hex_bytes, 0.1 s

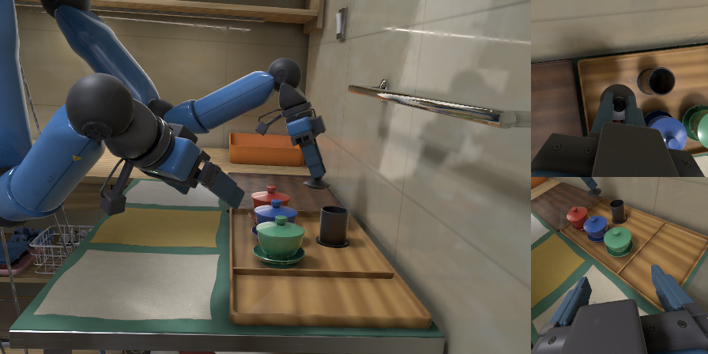R -74 185 723, 50 57 65, 79 0 -61, 94. L 130 221 1095, 39 91 -9, -23 0 -97, 21. Base. Camera 1159, 1 22 98, 100 -6 0

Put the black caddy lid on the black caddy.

8008008008008008000008758BE8397E080B843D05800800800
